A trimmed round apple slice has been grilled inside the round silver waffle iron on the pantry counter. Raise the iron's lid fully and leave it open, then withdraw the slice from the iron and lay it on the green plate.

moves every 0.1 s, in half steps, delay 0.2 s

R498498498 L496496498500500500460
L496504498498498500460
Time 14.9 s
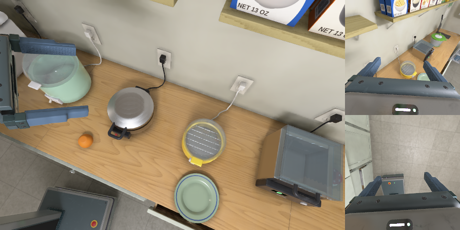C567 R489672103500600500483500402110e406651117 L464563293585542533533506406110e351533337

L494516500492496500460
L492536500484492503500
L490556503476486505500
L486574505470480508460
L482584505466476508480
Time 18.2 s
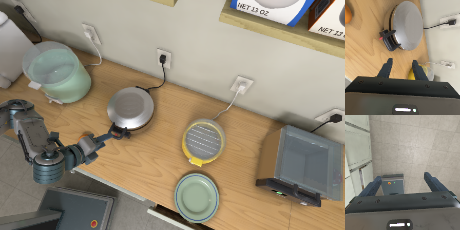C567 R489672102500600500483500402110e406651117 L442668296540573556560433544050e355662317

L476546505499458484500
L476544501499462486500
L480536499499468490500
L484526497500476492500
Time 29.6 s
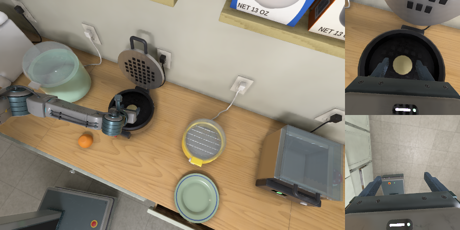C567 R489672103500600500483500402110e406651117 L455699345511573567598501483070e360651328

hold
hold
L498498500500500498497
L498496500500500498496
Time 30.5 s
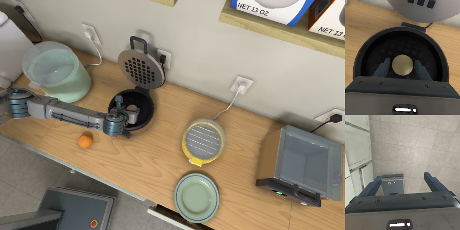C567 R489672103500600500483500402110e406651117 L455702345512573567598500482063e360653326

L496496498500500500497
hold
L496496498500500500497
hold
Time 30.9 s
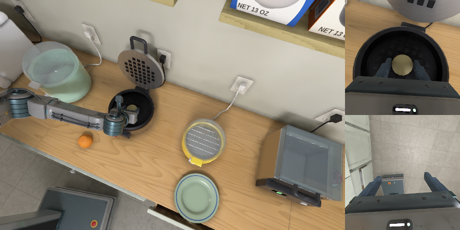C567 R489672103500600500483500402110e406651117 L455702345512573567598500482057e360653326

hold
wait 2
L500482498
L502464494
L507438486
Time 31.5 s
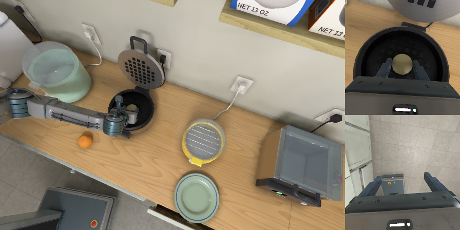C567 R489672103500600500483500402110e406651117 L455702345512574567598500482054e360653326

L514422471
L531418448502504500500
L548428425502510500500
L559454405500518500500
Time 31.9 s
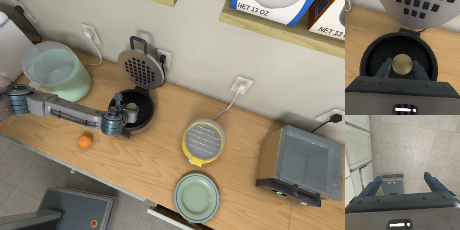C567 R489672103500600500483500402110e406651117 L457692342512573567598500482054e362650328

L566476392500524500500
L570490388500528500500
L572496386500530500500
L572498386500532498500
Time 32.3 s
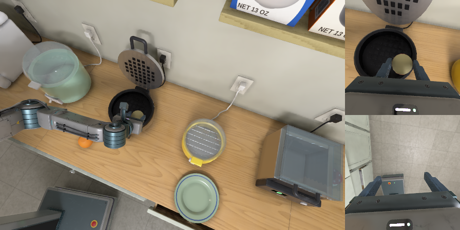C567 R489672103500600500483500402110e406651117 L468685326519573565596500472054e370659318

L572498384500532498500
L570498384502534498500
L572498384502534500500
L572498384500536500500
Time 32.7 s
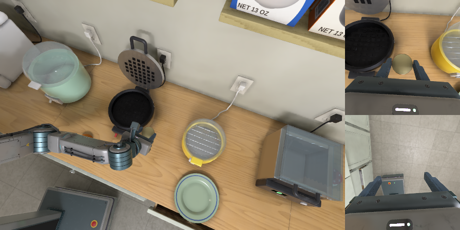C567 R489672103500600500483500402110e406651117 L481685307531574560589500454054e379671297

L574498386500536500500
L578500390500536498500
L582502393500536498500
L587502397500534498500
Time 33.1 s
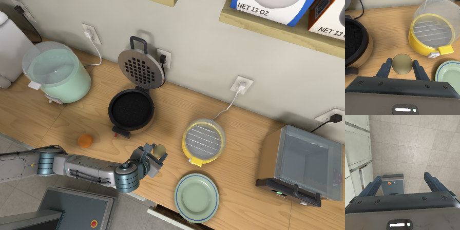C567 R489672102500600500483500402110e406651117 L492685289541573554579500439054e387677277

L591504401500534500500
L593508405500532500500
L593516407500532500500
L587532409498530498500
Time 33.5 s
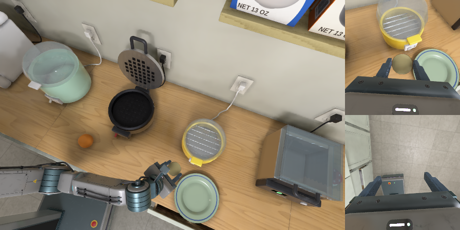C567 R489672102500600500483500402110e406651117 L510686269553573543563501422054e395677261

L579548412498528498500
L564560420498522498500
L550564433500516498500
L535556450500510500500
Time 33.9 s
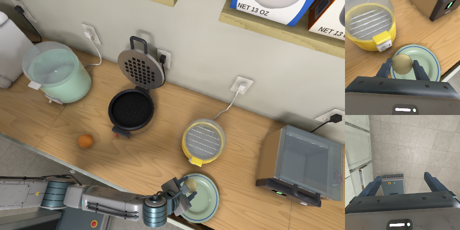C567 R489672102500600500483500402110e406651117 L526693254560573533548500412054e404673250

L522542467
L511522483
hold
hold
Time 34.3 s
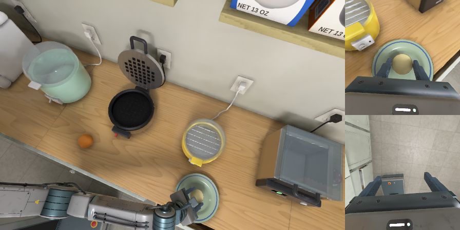C567 R489672102500600500483500402110e406651117 L532702245561573530543501410054e408669243

hold
hold
hold
hold
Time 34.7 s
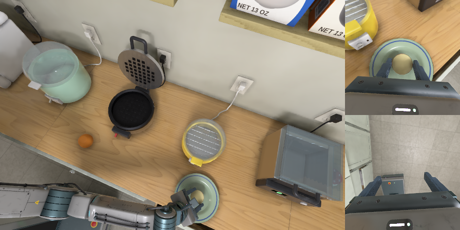C567 R489672102500600500483500402110e406651117 L533703245561573529543500410054e409669243

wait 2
L496510502
L498524502500500498500
L498536502
L498536500
L496532500
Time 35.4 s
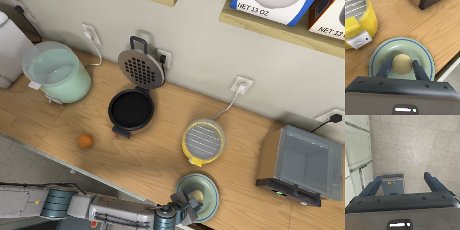C567 R489672102500600500483500402110e406651117 L532706245562573529543500410054e409669243

L496524498
hold
hold
L498498500
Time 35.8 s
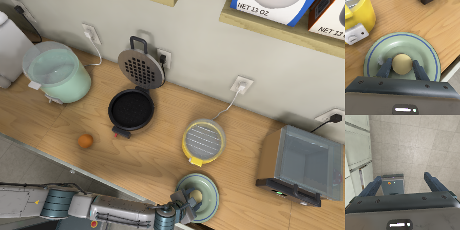C567 R489672102500600500483500402110e406651117 L532711245562573529543500410054e408669243

hold
hold
L498498500500500500516
hold
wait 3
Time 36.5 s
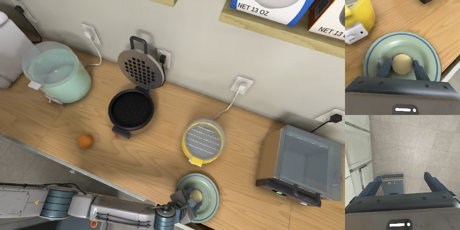C567 R489672102500600500483500402110e406651117 L532712245562573529543500410065e408669243

hold
L498492500
L496480500
L492460498500500500511
L480434497
L464416494500500500533
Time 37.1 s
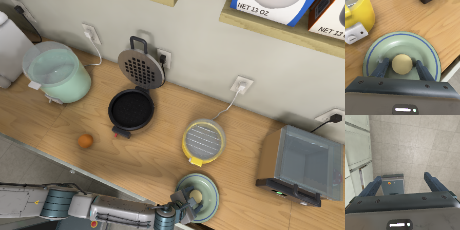C567 R489672102500600500483500402110e406651117 L532712245562573529543500410070e408669243

L443412489
L429420488500500500510
L433440490
L450458493
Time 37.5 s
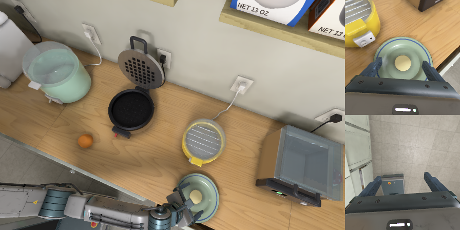C567 R489672102500600500483500402110e406651117 L528699244562573529543500410103e404672242

L472478498
L486490499
L496496500
hold
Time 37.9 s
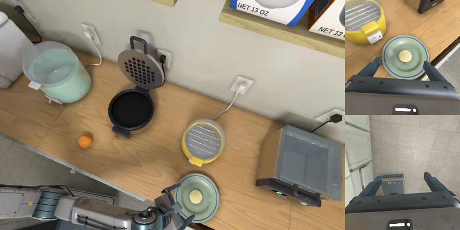C567 R489672102500600500483500402110e406651117 L518691242562573529543500410110e398676241

hold
hold
hold
hold
